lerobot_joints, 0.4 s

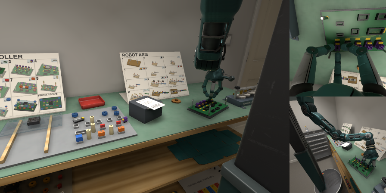R joints 46 39 56 -36 -77 -115, 413 -429 54, 0 0 -100, 31 95 0, 20, tips 0 -19 152, 16 9 152, -15 8 151. Torso joints 756. Base. Camera -167 290 365, 83 -43 -36, -45 -89 3
{"j1.pos": 45.6, "j2.pos": 39.0, "j3.pos": 56.0, "j4.pos": -36.0, "j5.pos": -76.5, "j6.pos": -114.7, "grip.pos": 14, "thumb_x.pos": 0.0, "thumb_y.pos": -19.1, "thumb_z.pos": 152.0, "index_x.pos": 16.2, "index_y.pos": 9.4, "index_z.pos": 152.1, "middle_x.pos": -14.7, "middle_y.pos": 8.5, "middle_z.pos": 151.3, "t1.pos": 755.5, "forward.pos": 0.0, "left.pos": 0.0, "turn_left.pos": 0.0}

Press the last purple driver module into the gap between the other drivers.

{"j1.pos": 45.6, "j2.pos": 39.0, "j3.pos": 55.3, "j4.pos": -36.0, "j5.pos": -76.0, "j6.pos": -114.3, "grip.pos": 15, "thumb_x.pos": 0.0, "thumb_y.pos": -19.3, "thumb_z.pos": 152.1, "index_x.pos": 16.8, "index_y.pos": 10.1, "index_z.pos": 152.1, "middle_x.pos": -16.5, "middle_y.pos": 9.5, "middle_z.pos": 151.9, "t1.pos": 767.7, "forward.pos": 0.1, "left.pos": 0.0, "turn_left.pos": 0.0}
